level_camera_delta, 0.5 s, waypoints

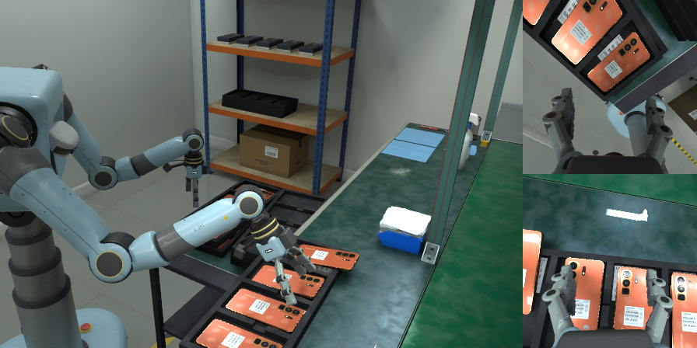R 102 682 834, 52 82 -23, -34 -5 -94, 104. L -230 817 1487, -3 100 -1, 24 0 -97, 104. Camera 1502, 1 43 90, 100 -2 0

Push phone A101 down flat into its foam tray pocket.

R559507467500500500501 L500500500
